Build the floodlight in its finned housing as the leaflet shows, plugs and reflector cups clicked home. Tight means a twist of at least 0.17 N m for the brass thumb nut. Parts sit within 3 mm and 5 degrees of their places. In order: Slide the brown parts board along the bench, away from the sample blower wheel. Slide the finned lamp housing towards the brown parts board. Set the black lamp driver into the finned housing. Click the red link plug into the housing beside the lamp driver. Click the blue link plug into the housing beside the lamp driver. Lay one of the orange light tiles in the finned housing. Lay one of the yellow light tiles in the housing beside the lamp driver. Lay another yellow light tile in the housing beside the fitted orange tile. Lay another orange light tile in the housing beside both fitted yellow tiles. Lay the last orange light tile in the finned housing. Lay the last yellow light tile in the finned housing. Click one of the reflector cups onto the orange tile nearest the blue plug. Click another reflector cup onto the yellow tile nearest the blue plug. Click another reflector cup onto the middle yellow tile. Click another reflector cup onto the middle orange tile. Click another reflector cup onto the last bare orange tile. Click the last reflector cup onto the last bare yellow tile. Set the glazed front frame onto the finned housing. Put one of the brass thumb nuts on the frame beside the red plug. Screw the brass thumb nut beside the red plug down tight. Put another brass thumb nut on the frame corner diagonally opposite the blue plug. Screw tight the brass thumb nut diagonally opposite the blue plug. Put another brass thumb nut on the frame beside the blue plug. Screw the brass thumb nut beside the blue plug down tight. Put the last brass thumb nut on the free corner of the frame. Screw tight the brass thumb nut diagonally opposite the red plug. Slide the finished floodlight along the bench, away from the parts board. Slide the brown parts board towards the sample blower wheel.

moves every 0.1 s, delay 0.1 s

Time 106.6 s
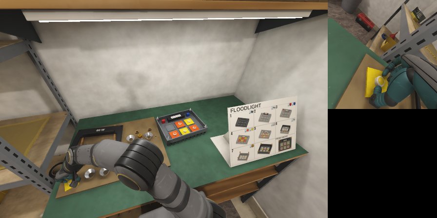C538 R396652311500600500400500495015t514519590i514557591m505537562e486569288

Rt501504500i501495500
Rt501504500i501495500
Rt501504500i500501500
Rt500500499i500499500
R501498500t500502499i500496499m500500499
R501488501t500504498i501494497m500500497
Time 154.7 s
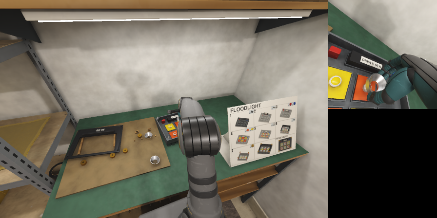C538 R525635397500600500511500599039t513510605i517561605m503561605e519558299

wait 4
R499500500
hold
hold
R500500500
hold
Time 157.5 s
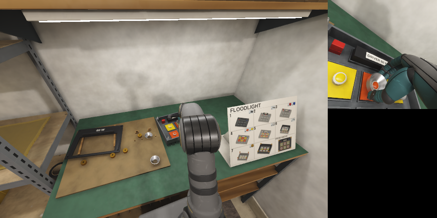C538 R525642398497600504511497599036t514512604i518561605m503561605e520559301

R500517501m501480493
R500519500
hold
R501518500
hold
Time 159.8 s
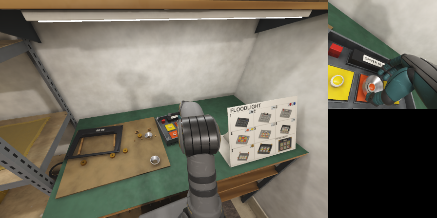C538 R525637398497600503511497599044t515507604i518563605m501564605e519558299

Rt498493501i500514500m501513500
Rt499496501i500506500m501507500
hold
Rt500501500
hold
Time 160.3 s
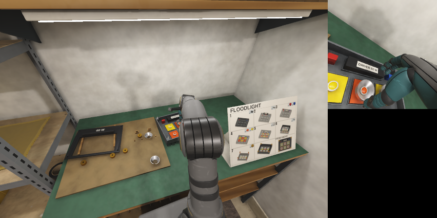C538 R525630397497600503511497599068t513499604i518579605m503579605e519557296

B500501500
B500507500
B501519500
B502533500
B503545500
B503553500
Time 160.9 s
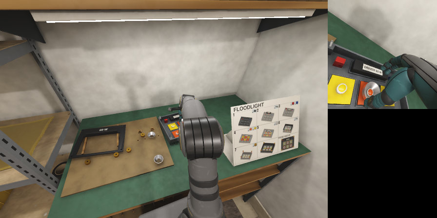C538 R524630397497600503511498599067t513500604i518579605m503579605e518557296

B503559500
B503563500
B504563500
B504559500
B503552500
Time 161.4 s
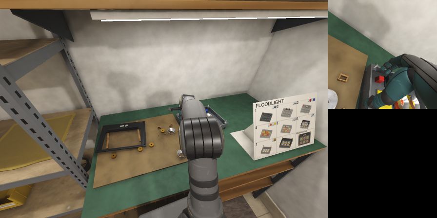C538 R525630398497600503511497599067t513500604i518579605m503579605e520557297

B502542500
B501530500
B501517500
hold
hold
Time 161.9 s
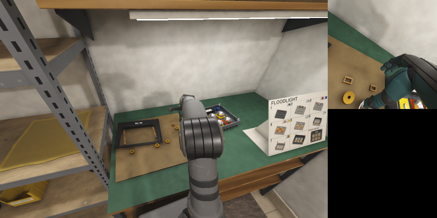C538 R525630398497600503511497599067t513500604i518579605m503579605e520557297

hold
hold
hold
hold
R506505495
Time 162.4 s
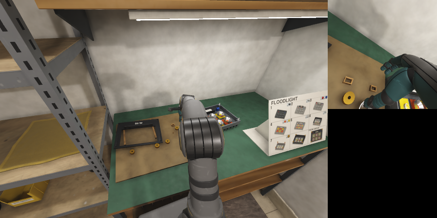C538 R525630398497600503511497599067t513500604i518579605m503579605e519557297

R512510490499499499500
R519517484498498498500
R523522481497497497500
R521525483
R515525488
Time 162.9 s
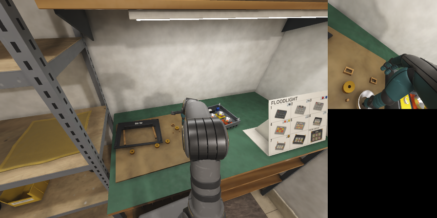C538 R529634394499600502510499600067t513500604i518579605m503579605e521556295

R508518493499499499500
hold
hold
hold
hold
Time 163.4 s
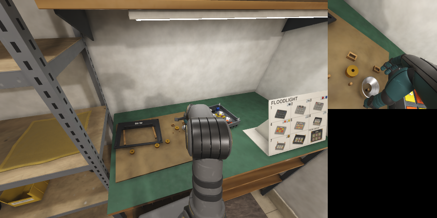C538 R533640390500600500508500600067t513500604i518579605m503579605e523556296

R501508500t500503500i500497500m500497500
R501515500t500506500i500495500m500495500
R501520500i500495500m500495500
R501519500t500505500i500495500m500495500
R501513500t500505500i500495500m500495500
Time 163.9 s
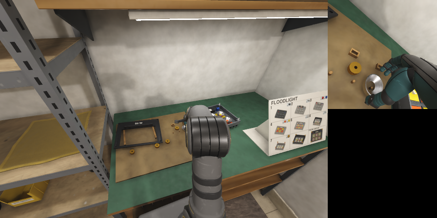C538 R533645390500600500508500600057t513505604i518574605m503574605e523557297

R500508500t500505500i500495500m500495500
Rt500505500i500495500m500495500
Rt500505500i500495500m500495500
Rt500505500i500495500m500495500
Ri500495500m500495500
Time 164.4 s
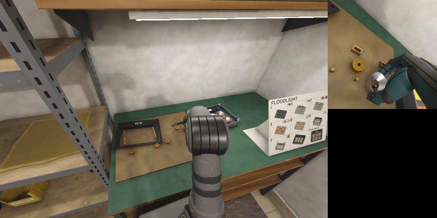C538 R533648390500600500508500600043t513511604i518567605m503567605e523558299

Rt500499500i500499500m501500500
R500498501t500505500i500498500m500499500
R500490501t500510499i500495499m500498499
R502479501t501514498i500493499m500497499
R510467500500502501500t501512498m500496499
R521459500500505501500t501513498i500491499m500495499
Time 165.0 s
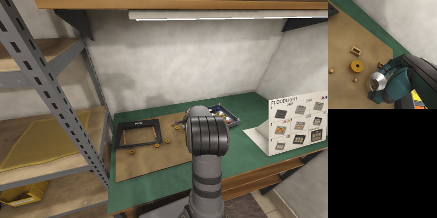C538 R533645390500600500508500600040t513513604i518565605m503565605e523557298

R540462501500510500500
R556470502500513500500
R568480502500515500500
R573487502500516500500
R571493502500514500500
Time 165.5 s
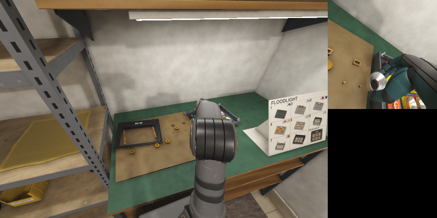C538 R549632391500600500520500598039t513513604i518565605m503565605e526556295

R565498501500512499500
R547508501500509500500
R529515500
R514514500500503500500
R506509500
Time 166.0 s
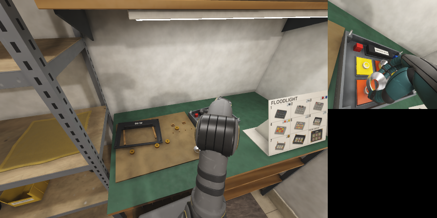C538 R571633391499600500535500594039t513513604i518565605m503565605e530558301

R502504501500501499500
hold
hold
hold
R499504499
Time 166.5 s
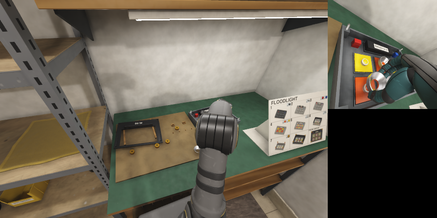C538 R572635391500600500536500593039t513513604i518565605m503565605e531559302

R499507498
R499509498500500501500
R499510499
R499511500
R500511500
